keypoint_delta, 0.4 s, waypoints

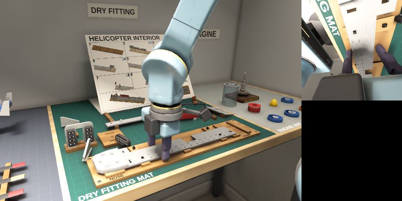R 32 261 405, -1 100 0, -47 0 88, 54. Camera 287, 0 32 95, 100 -1 0

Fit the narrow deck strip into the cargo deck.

R498471539496500507502500496
